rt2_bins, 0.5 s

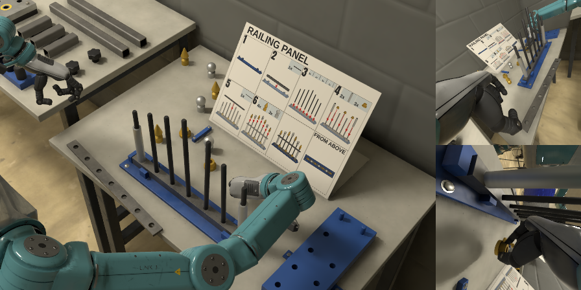R 645 -221 54, 57 46 -69, -63 78 0, 8, tips 15 30 124, 15 62 125, 6 44 64. L 457 237 171, -15 -21 -97, -82 58 0, 23, tips 17 -20 107, 16 -74 108, 6 -43 74. Base. Camera -44 -760 1117, 51 47 -73, 67 -74 0

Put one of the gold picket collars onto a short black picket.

0 145 123 198 128 128 71 255 128 128 128 128 128 128 128 128 128 128 128 128 128 128 128 193 128 128 128 128 128 128 128 128 128 128 128 128
